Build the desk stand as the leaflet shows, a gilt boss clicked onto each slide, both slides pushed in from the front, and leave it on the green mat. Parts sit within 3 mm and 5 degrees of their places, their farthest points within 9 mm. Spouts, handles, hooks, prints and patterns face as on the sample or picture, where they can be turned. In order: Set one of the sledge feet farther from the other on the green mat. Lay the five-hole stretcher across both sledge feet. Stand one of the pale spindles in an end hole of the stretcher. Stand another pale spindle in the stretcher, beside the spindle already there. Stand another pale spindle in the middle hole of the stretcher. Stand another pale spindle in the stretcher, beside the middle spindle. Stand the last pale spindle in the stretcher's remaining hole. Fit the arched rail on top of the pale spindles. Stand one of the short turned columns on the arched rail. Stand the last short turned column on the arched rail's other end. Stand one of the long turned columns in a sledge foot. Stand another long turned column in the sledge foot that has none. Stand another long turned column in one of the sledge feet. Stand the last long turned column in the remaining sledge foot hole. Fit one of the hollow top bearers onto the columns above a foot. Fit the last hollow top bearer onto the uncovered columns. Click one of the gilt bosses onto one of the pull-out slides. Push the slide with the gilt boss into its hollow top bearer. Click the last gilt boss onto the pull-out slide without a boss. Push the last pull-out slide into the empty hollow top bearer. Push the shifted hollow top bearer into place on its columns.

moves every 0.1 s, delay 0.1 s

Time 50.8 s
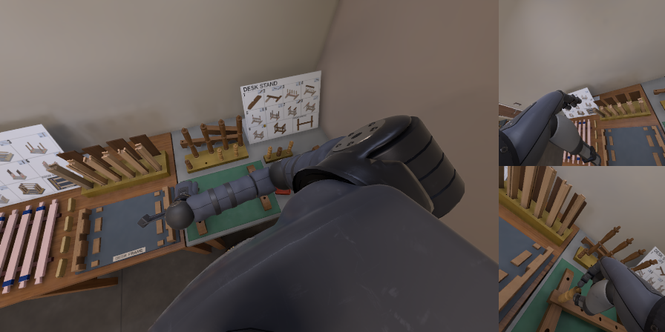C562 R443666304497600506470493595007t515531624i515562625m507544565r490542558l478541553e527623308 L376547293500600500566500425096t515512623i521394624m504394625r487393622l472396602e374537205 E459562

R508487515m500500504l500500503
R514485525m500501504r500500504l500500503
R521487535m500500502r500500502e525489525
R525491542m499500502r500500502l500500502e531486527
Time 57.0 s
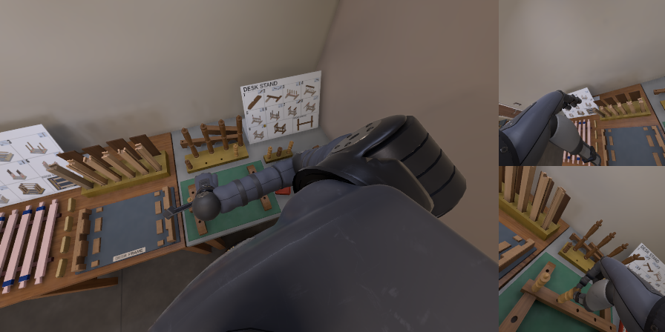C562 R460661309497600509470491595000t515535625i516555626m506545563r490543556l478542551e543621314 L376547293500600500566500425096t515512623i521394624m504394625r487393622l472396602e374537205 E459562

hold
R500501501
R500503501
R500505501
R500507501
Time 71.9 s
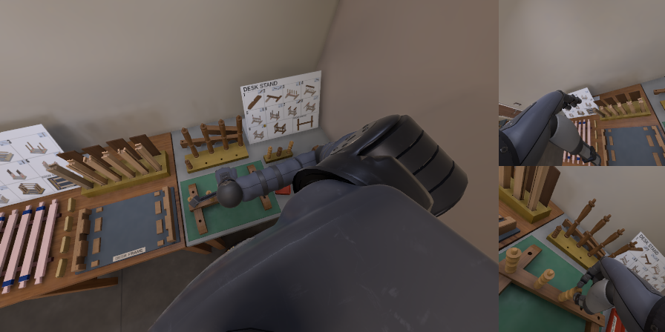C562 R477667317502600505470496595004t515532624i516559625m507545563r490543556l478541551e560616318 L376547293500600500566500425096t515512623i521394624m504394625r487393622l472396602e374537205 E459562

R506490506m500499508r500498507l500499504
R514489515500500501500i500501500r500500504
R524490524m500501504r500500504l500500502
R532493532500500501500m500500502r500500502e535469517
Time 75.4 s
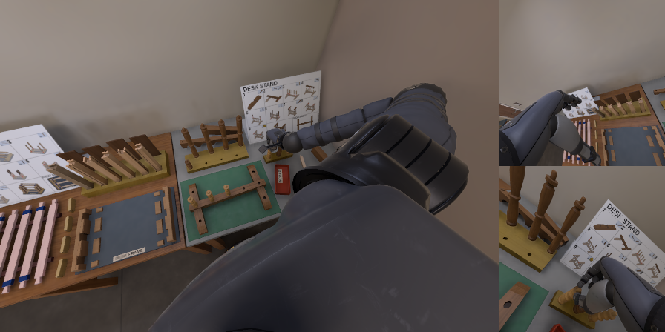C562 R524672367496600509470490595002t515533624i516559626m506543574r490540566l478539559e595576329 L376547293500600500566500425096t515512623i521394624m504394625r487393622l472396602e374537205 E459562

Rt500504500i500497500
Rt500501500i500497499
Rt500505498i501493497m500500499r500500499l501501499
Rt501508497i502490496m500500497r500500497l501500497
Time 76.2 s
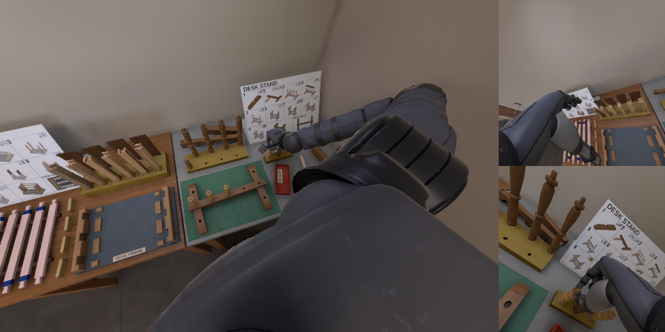C562 R524672367496600509470490595000t515535624i517554625m506543571r490540563l479539556e595576329 L376547293500600500566500425096t515512623i521394624m504394625r487393622l472396602e374537205 E459562

Rm500500497r500500497l500500498
hold
R500497500m500500497r500501497l500501498
R499494499
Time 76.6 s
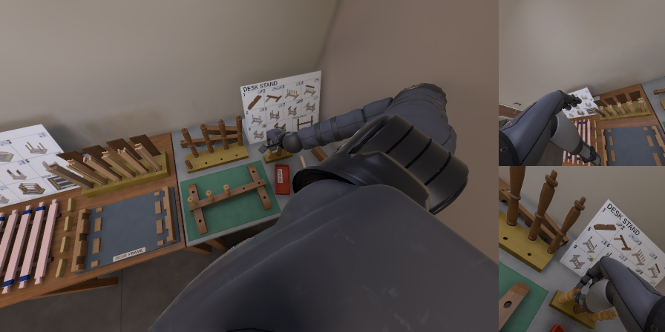C562 R524672367496600509470490595000t515535624i517554625m506543567r491540559l479539553e595576329 L376547293500600500566500425096t515512623i521394624m504394625r487393622l472396602e374537205 E459562

R497489494m500500497
R493485487
R486483477t502509498m500501498r499501499l500501499
R479483467e495505502
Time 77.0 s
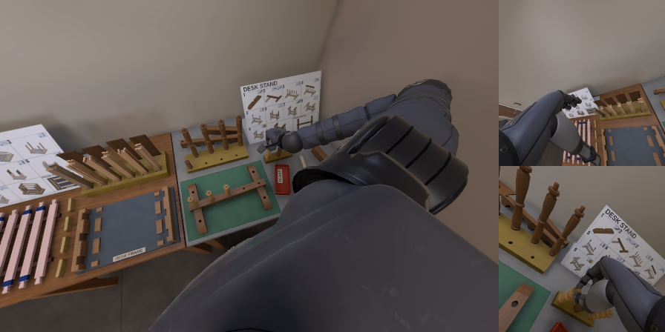C562 R522667363496600509470490595000t515535624i517554625m506544564r491540557l479540552e596573329 L376547293500600500566500425096t515512623i521394624m504394625r487393622l472396602e374537205 E459562

R473485461
R470486460i501493498r500502499l500501499
R469490459499500499500
R468493458
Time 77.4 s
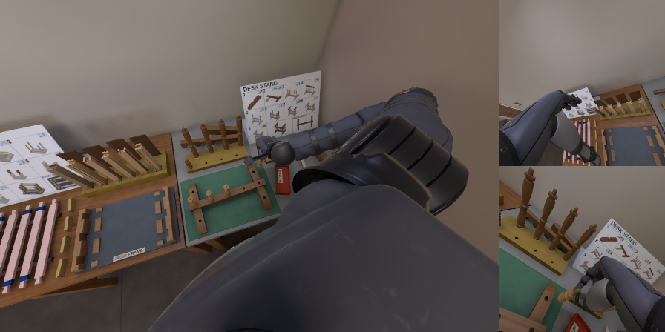C562 R510660347496600509470490595000t515535624i517555626m506545563r490542556l478542551e593579329 L376547293500600500566500425096t515512623i521394624m504394625r487393622l472396602e374537205 E459562

R469496457
R471498458
R477502464e478534489
R483505471e481526491
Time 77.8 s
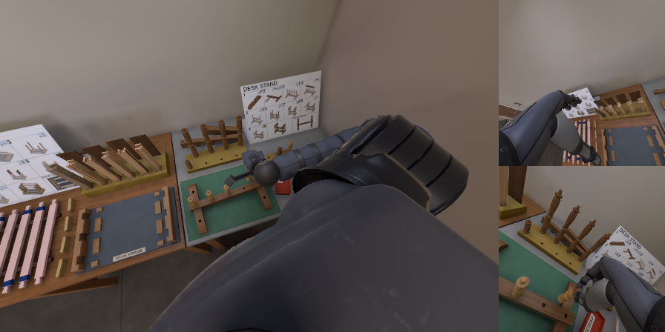C562 R498659329497600508470491595000t515535624i517555626m506545563r490543556l478542550e585596325 L376547293500600500566500425096t515512623i521394624m504394625r487393622l472396602e374537205 E459562

R490505483
R496505493
R499503498
hold
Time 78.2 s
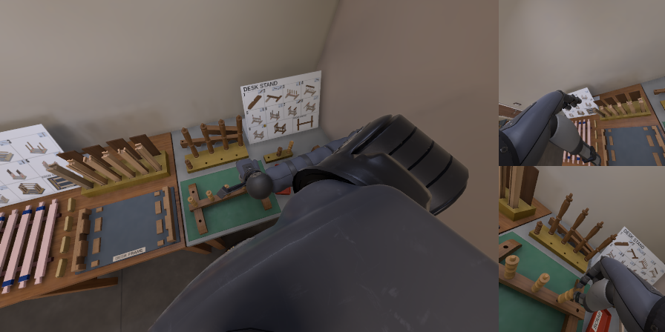C562 R494661323497600509470491595000t515535624i517555626m506545563r490543556l478542550e579603322 L376547293500600500566500425096t515512623i521394624m504394625r487393622l472396602e374537205 E459562

hold
hold
R500501501
R500503501
R500506501
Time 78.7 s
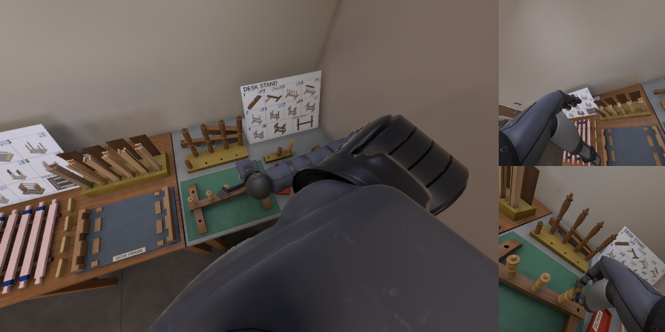C562 R494661323497600508470491595000t515535624i517555626m506545563r490543556l478542550e579604322 L376547293500600500566500425096t515512623i521394624m504394625r487393622l472396602e374537205 E459562

R500507500
R501507500
R501506500
R500504500
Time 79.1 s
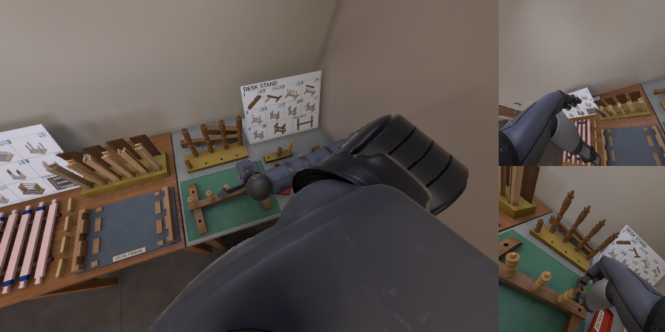C562 R494664323497600508470491595000t515535624i517555626m506545563r490543556l478542550e579604321 L376547293500600500566500425096t515512623i521394624m504394625r487393622l472396602e374537205 E459562

R500503500
hold
hold
hold
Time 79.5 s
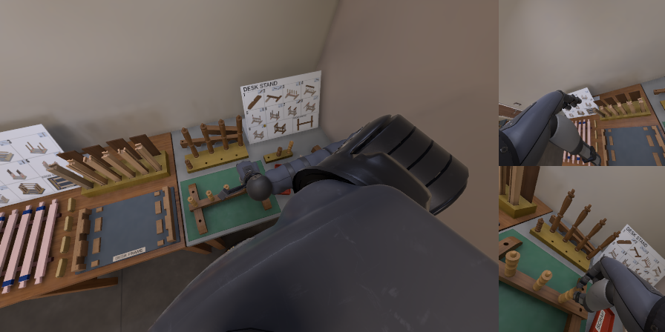C562 R494665323497600508470491595000t515535624i517555626m506545563r490543556l478542550e579604321 L376547293500600500566500425096t515512623i521394624m504394625r487393622l472396602e374537205 E459562

R500503501
R500504501
R500507501499500499500
R501510501
R501513501499500499500
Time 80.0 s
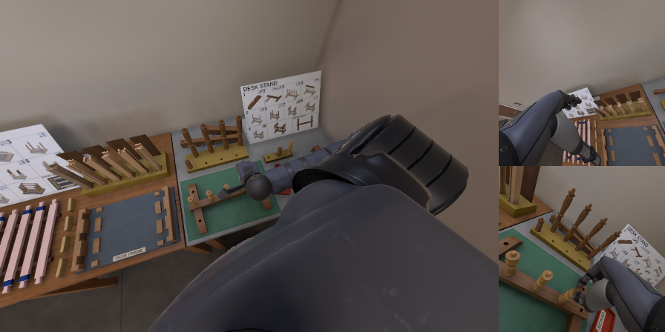C562 R494666324497600508470492595000t515536624i517555626m506545563r490543556l478542550e579605321 L376547293500600500566500425096t515512623i521394624m504394625r487393622l472396602e374537206 E459562

R502515501
R503515501
R504518500t501507498i501490497
R504520500
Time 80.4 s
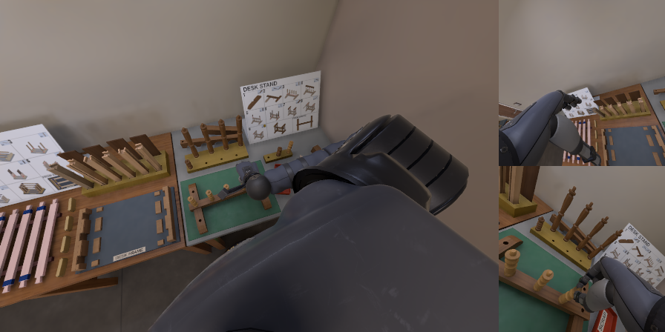C561 R493667325496600508470491595000t515536624i516555626m506545563r490543556l478542550e579605321 L376547293500600500566500425096t515512623i521394624m504394625r487393622l472396602e373537206 E459562

R504521500498500498500
hold
hold
hold
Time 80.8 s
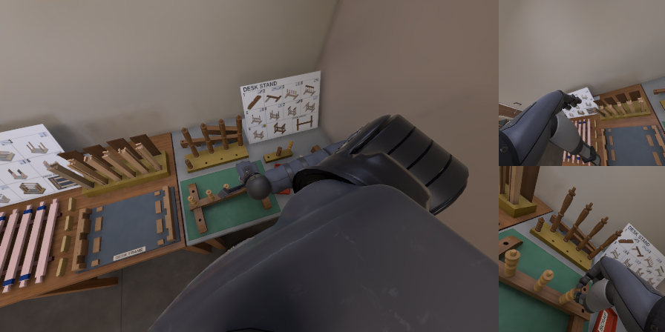C561 R493667325496600508470491595000t515536624i516555626m506545563r490543556l478542550e579605322 L376547293500600500566500425096t515512623i521394624m504394625r487393622l472396602e373537207 E459562

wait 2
R504518500
R504515500
R503509500
R502503500t501505499i501493498
R501501500t500502499i500498499
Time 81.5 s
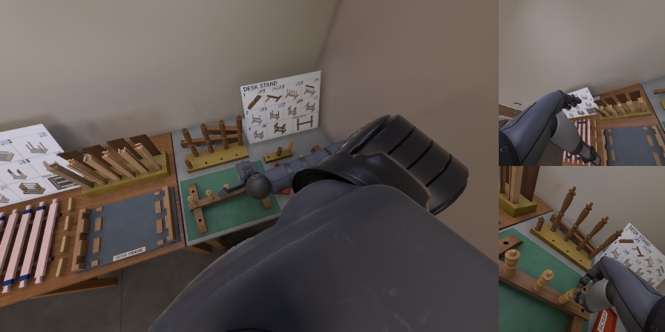C562 R494667325497600508470492595000t515536624i516555626m506545563r490543556l478542550e579605321 L376547293500600500566500425096t515512623i521394624m504394625r487393622l472396602e374537206 E459562

R501499499t500500499i500501500
Rt500499500i500503500
Rt500498500i500503500
R500499500t500496500i499504500
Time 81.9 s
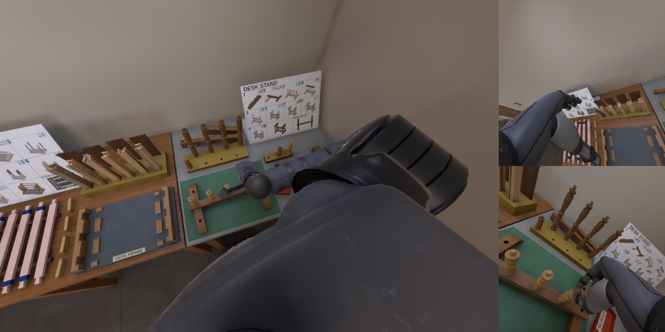C562 R494667324498600507470493595001t515534624i516557626m506545563r490543556l478542550e579605320 L376547293500600500566500425096t515512623i521394624m504394625r487393622l472396602e374537205 E459562

R500497501t500495500i499508499m500501503r500498504l500498503
R504492505500501500500t500498500m500499504r500499504l500499503e503492506
R510489510500502500500i499504500m500499508r500498507l501498506
R521490521500504500500m500500505l501499503
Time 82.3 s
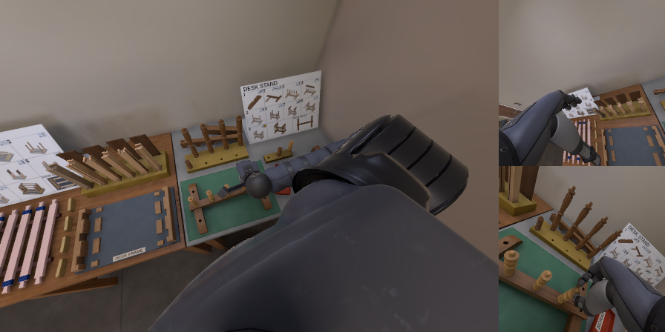C562 R495665324498600507470493595009t515530624i515563625m506545566r490541559l478540553e580604321 L376547293500600500566500425096t515512623i521394624m504394625r487393622l472396602e374537205 E459562

R530493530499506500500t500500501m500501504r500500504l500500502
R535496538499508500500i500499500m500500502r500500502l500500502
R537500541500509500500m500500502r500500502
R537502543500509500500m500500502e518462510
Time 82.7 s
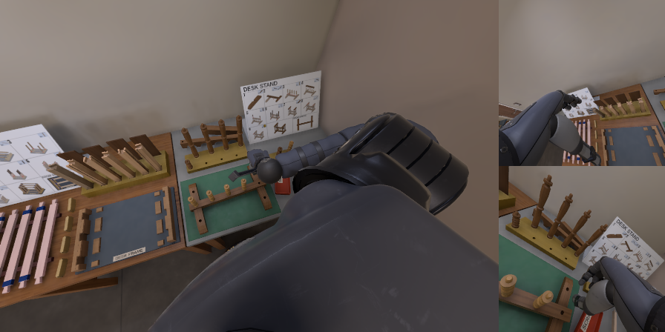C562 R506662336498600506478494597010t515530625i515565626m506544571r490541564l478540557e588592325 L376547293500600500566500425096t515512623i521394624m504394625r487393622l472396602e374537205 E459562

R537503543500509500500r500500501l500500502
R537505542500508500500m500500502
R538507539501508500500
R541507537501507500500
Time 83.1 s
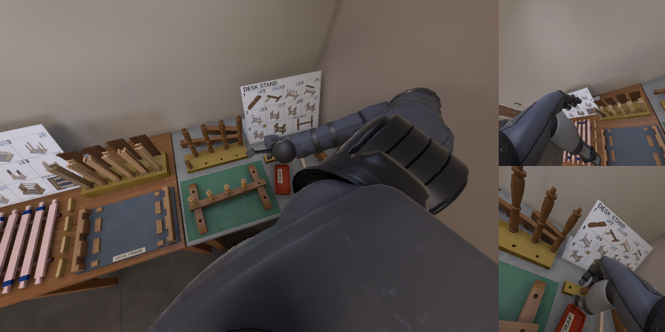C562 R521663354499600506491494599009t515530625i515564626m507544573r490540566l478539559e595577328 L376547293500600500566500425096t515512623i521394624m504394625r487393622l472396602e374537205 E459562

R543507535501506500500
R543505532501506500500
R541505526501505500500
R532503518501503499500
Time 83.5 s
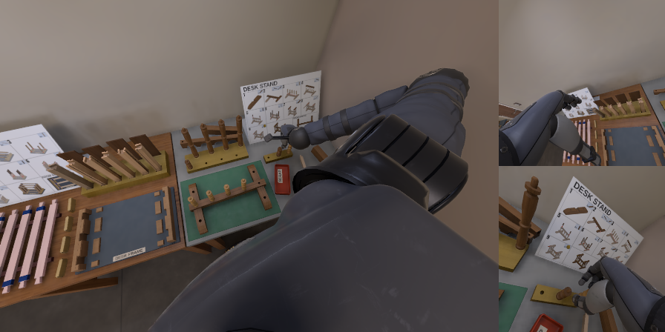C562 R539666370499600507500493600009t515530625i515564626m507544574r490540566l478539559e598566329 L376547293500600500566500425096t515512623i521394624m504394625r487393622l472396602e374537205 E459562

R522502510501502499500
R510501504
R503500501
hold
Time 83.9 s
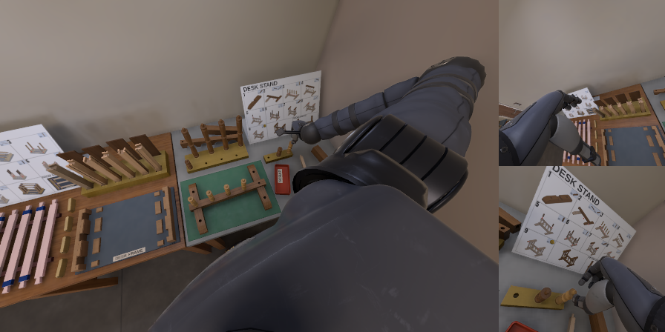C562 R549667375500600508503492600009t515530625i515564626m507544574r490540566l478539559e599562329 L376547293500600500566500425096t515512623i521394624m504394625r487393622l472396602e374537205 E459562

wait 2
R500502499
R500505499
R500509499
R500511499
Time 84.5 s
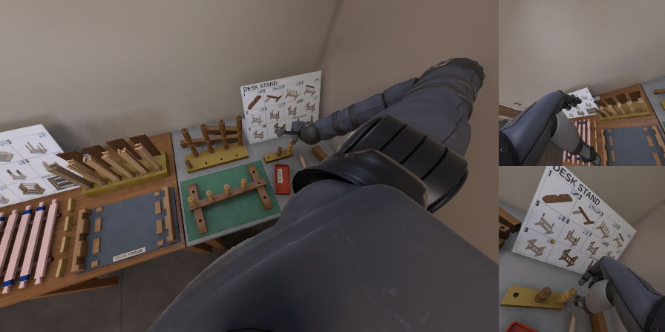C562 R549668375500600509503491600009t515530625i515564626m507544574r490540566l478539559e599562329 L376547293500600500566500425096t515512623i521394624m504394625r487393622l472396602e374537205 E459562

R500509500
R499506500
R500502500501501500500
R500501500
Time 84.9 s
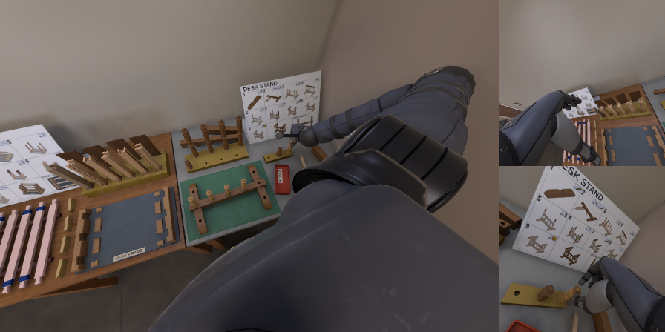C562 R549672375500600508503492600009t515530625i515564626m507544574r490540566l478539559e599566328 L376547293500600500566500425096t515512623i521394624m504394625r487393622l472396602e374537205 E459562

R500500500500500500500
Rt501506500i501495500
Ri501494500
Rt500506500i501494500
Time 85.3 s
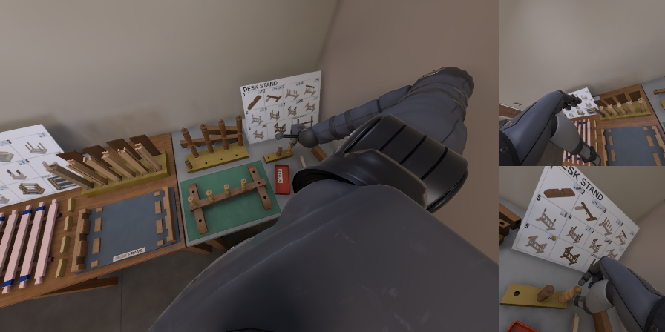C562 R549672375500600509504491600007t515531625i515563626m507544574r490540566l478539559e599566328 L376547293500600500566500425096t515512623i521394624m504394625r487393622l472396602e374537205 E459562

Rt500506500i501494500
Rt500503499i500496499
Rt500505498i500495498m500499499
Rt500509496i501491496m500500497r500500497l501500497
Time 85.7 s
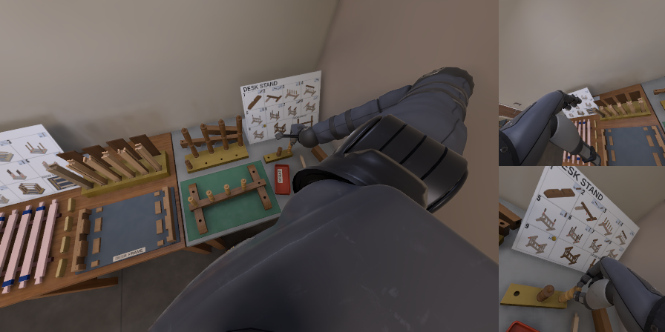C562 R549672375500600509504491600000t515536625i516558626m507544574r490540566l478539559e599566328 L376547293500600500566500425096t515512623i521394624m504394625r487393622l472396602e374537205 E459562

Rt501510497
Rm500500497r500500497
Rm500500497r500500497l501500498
Rm500500497l501500498
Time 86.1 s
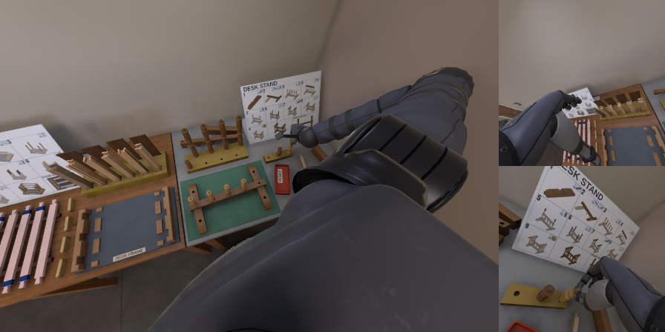C562 R549672375500600509504491600000t515537624i516557625m507544571r490540563l479539557e599566328 L376547293500600500566500425096t515512623i521394624m504394625r487393622l472396602e374537205 E459562

Rm500500497r500500497l500500498
Rm500500497r500500497l500500498
hold
R500497500m500500497r500501498l500501498
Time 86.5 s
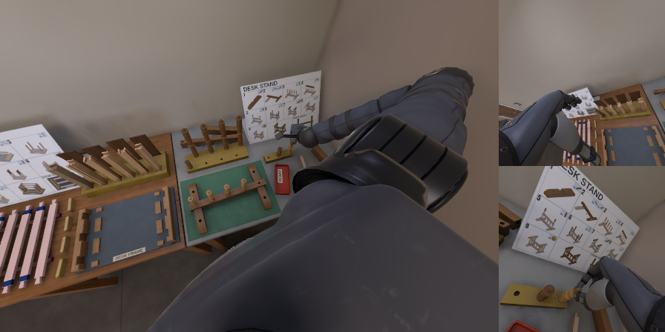C562 R549672375500600509504491600000t515537624i516557625m507544567r490540559l479540554e599566328 L376547293500600500566500425096t515512623i521394624m504394625r487393622l472396602e374537205 E459562

R500493500
R498483502m500500497r499501498
R495474504
R489464505m500501498r500501499l500501499
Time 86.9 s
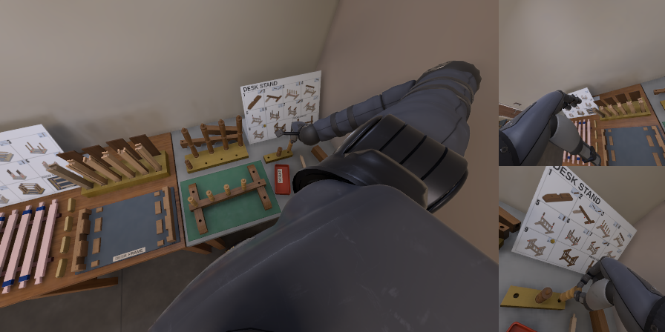C562 R548665376500600509504491600000t515537624i516557625m507544564r490541557l479541552e599561329 L376547293500600500566500425096t515512623i521394624m504394625r487393622l472396602e374537205 E459562

R483458503
R476459496
R470466485i501492498r499501499
R467478474
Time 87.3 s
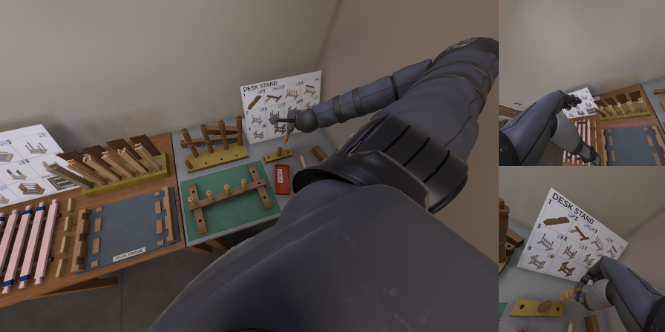C562 R540650375500600509504491600000t515537624i516557625m507545563r490542556l478541551e600554330 L376547293500600500566500425096t515512623i521394624m504394625r487393622l472396602e374537205 E459562

R466490465
R468501459
R470508456
R473514455e487546498
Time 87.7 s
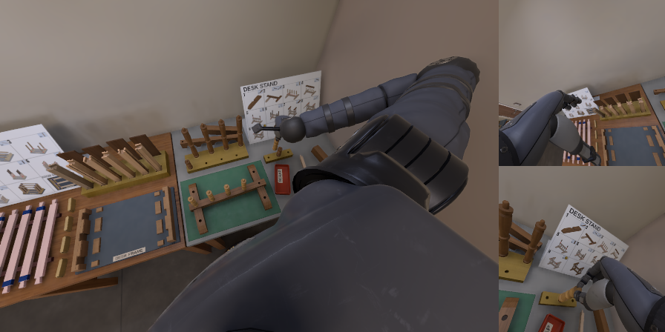C562 R527647360500600509504491599000t515537624i516557626m507545562r490542556l478542551e598562330 L376547293500600500566500425096t515512623i521394624m504394625r487393622l472396602e374537205 E459562

R475516455e485548495
R476518455e483550490
R479520455
R482519461
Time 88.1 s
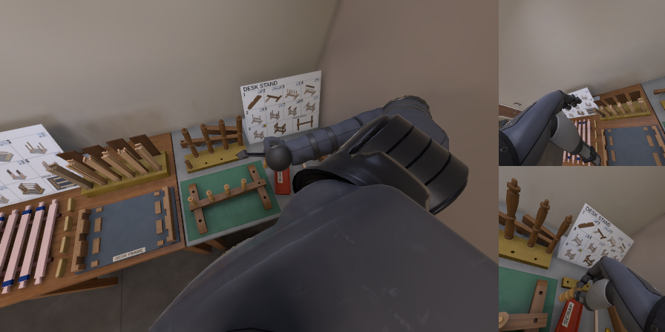C562 R516654341500600509504491599000t515537624i516557626m507545562r490542556l478542551e592583327 L376547293500600500566500425096t515512623i521394624m504394625r487393622l472396602e374537205 E459562

R487518469
R492513482
R497508493
R500504498
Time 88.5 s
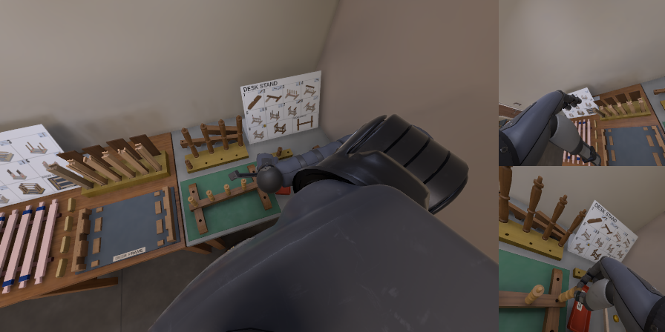C562 R511660330500600509505491599000t515537624i516557626m507545562r490542556l478542551e587597322 L376547293500600500566500425096t515512623i521394624m504394625r487393622l472396602e374537205 E459562

hold
R500500500
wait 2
R500501500
R500503500
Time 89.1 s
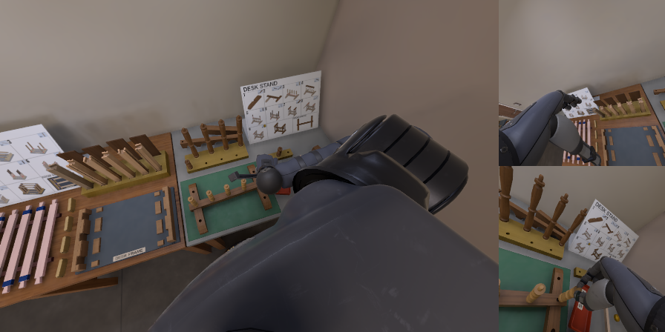C562 R511661329500600509504491599000t515537624i516557626m507545562r490542556l478542551e586598321 L376547293500600500566500425096t515512623i521394624m504394625r487393622l472396602e374537205 E459562

R500506499
R500507499
R500507499
R500506500
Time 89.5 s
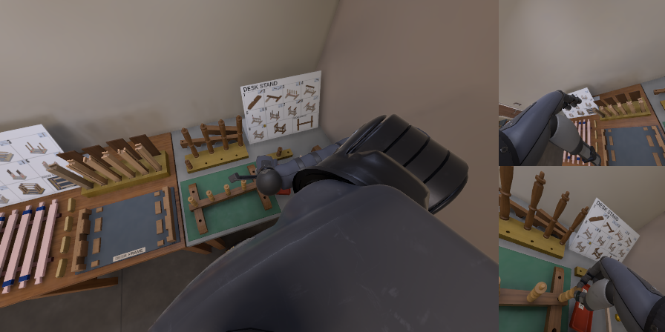C562 R511663329500600509504491599000t515537624i516557626m507545562r490542556l478542551e586599321 L376547293500600500566500425096t515512623i521394624m504394625r487393622l472396602e374537205 E459562

R500504500
R500503500
hold
hold
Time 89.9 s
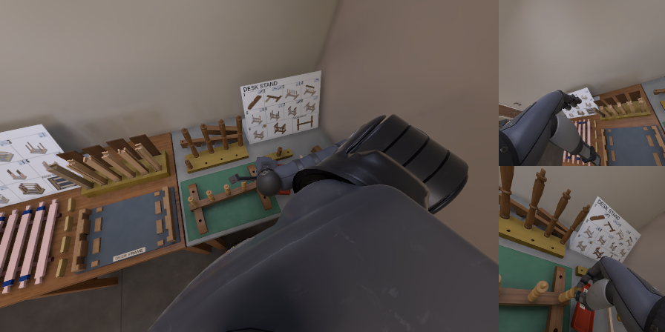C562 R511665329500600509504491599000t515537624i516557626m507545562r490542556l478542551e586599320 L376547293500600500566500425096t515512623i521394624m504394625r487393622l472396602e374537205 E459562

hold
R500502501499500500500
R500504501
R501506502498500500500
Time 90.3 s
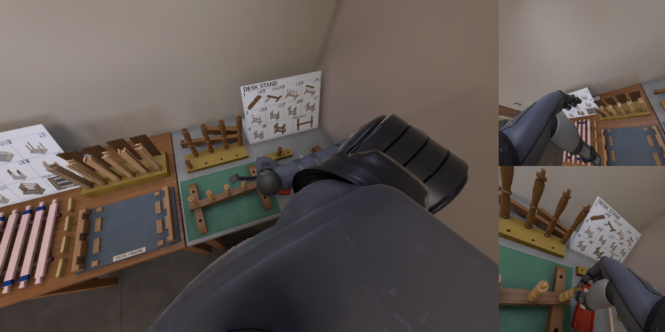C562 R511665329500600509504491600000t515537624i516557626m507545562r490542556l478542551e586599320 L376547293500600500566500425096t515512623i521394624m504394625r487393622l472396602e374537205 E459562

R501509502497500500500
R501511502497500499500
R501513501
R501514500
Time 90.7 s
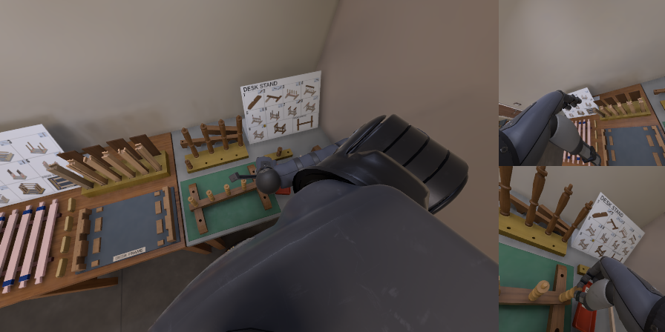C562 R511667330500600506505494600000t515537624i516557626m507545562r490542556l478542551e586599321 L376547293500600500566500425096t515512623i521394624m504394625r487393622l472396602e374537206 E459562

R502517499
R503518499
R503519500e498503500
R503520500497500499500
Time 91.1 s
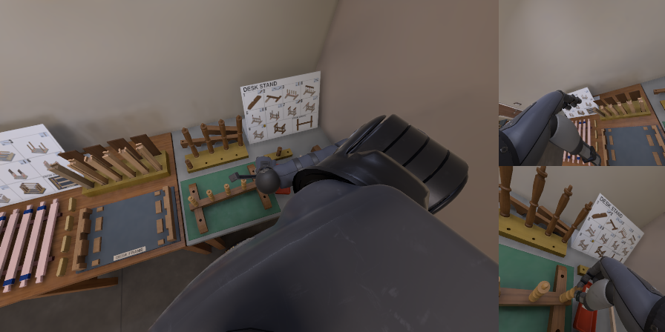C561 R511668332499600508505493600000t515538624i516557625m507545562r490542556l478542551e585599322 L376547293500600500566500425096t515512623i521394624m504394625r487393622l472396602e373537207 E459562

hold
hold
hold
R503517499
R503513500
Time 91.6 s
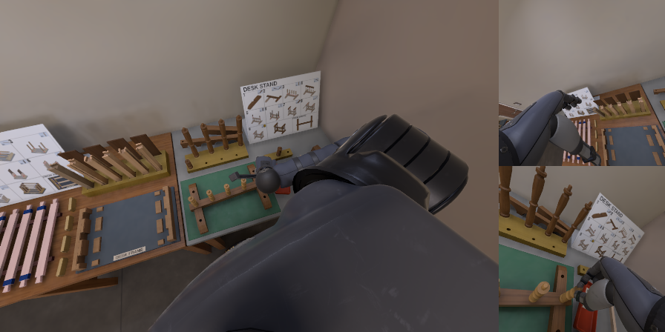C561 R511667332499600507505493600000t514538624i516557625m507545562r490542556l478542551e585599323 L376547293500600500566500425096t515512623i521394624m504394625r487393622l472396602e374537207 E459562

R502508500
R501503500t501506498i501494498
R501500500t500502499i500498499
R501499500t500499500i500501500
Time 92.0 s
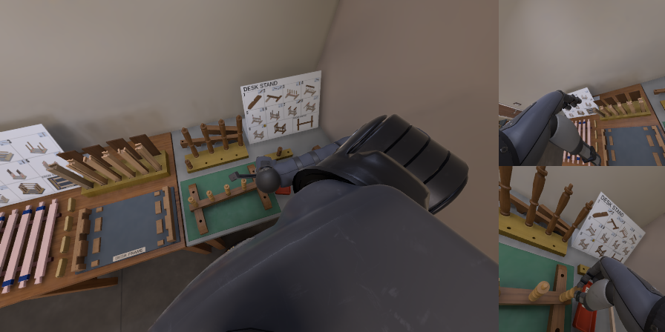C562 R511667330500600505505495600000t515537624i516557625m507545562r490542556l478542551e586599321 L376547293500600500566500425096t515512623i521394624m504394625r487393622l472396602e374537205 E459562

Rt500498500i500502500
R500499500t500497500i500503500
R500498500t500496500i499504500
R499496502t500495500i499505500m500499505r500500503l500499502
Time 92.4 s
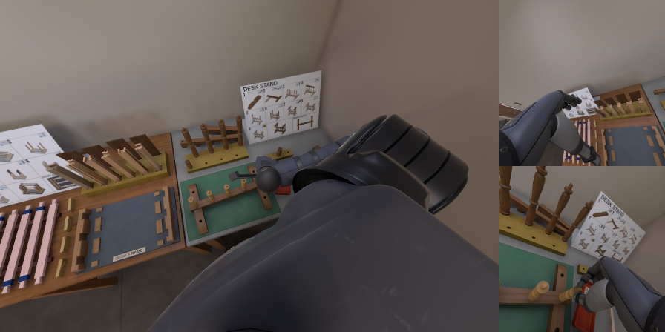C562 R511667330500600505505495600003t514534624i516560625m507545562r490542556l478542551e586599321 L376547293500600500566500425096t515512623i521394624m504394625r487393622l472396602e374537205 E459562

R496490506500497500500m500499504r500499504l501498505
R492484513500494500500m500499507r500498507l500499504
R485479523501490500500r500500504
R478477532501485501500m499501504r500500503l500500502
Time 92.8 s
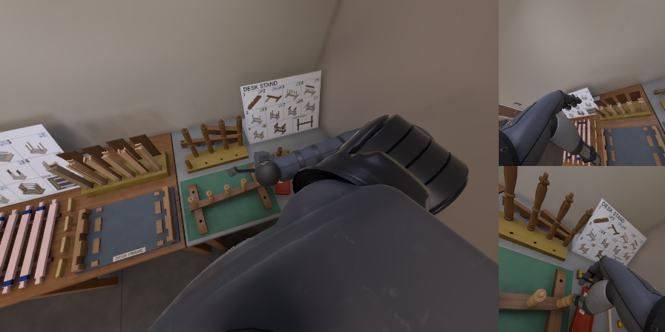C562 R508660336500600505496495600009t514530624i515564625m507544570r490541562l478540556e585595325 L376547293500600500566500425096t515512623i521394624m504394625r487393622l472396602e374537205 E459562

R472475536500482501500m499500502r500500502
R469474536500481500500m500500502r500500502e493481520
R467474533501481500500m500500502r500500502l501500502e491484519
R466473530501481501500m500500502
